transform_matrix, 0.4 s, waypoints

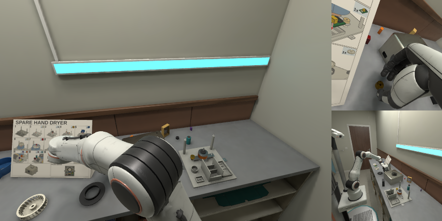R 587 303 50, 2 -5 -100, 70 -72 5, 34, tips 21 39 176, 33 94 178, 9 94 178, -14 57 94, -30 55 85. Base. Camera 30 136 649, 86 -21 -47, -24 -97 0
matrix: 0.717 0.697 0.021 0.587 0.697 -0.715 -0.049 0.303 -0.020 0.050 -0.999 0.050; gripper: 0.034; thumb: 0.021 0.039 0.176; index: 0.033 0.094 0.178; middle: 0.009 0.094 0.178; ring: -0.014 0.057 0.094; little: -0.030 0.055 0.085
base: 0.000 0.000 0.000

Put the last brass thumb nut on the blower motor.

matrix: 0.722 0.691 0.028 0.589 0.692 -0.721 -0.046 0.300 -0.012 0.053 -0.999 0.021; thumb: 0.021 0.040 0.176; index: 0.033 0.093 0.178; middle: 0.009 0.093 0.178; little: -0.030 0.056 0.084
